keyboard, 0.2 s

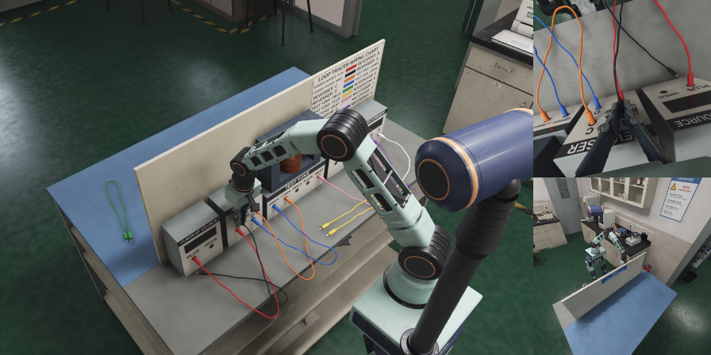R -84 1136 961, -9 99 10, -74 0 -67, 11. Base. Camera 2096, 0 70 71, 100 0 0

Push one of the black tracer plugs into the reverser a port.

> a5 w6 x6
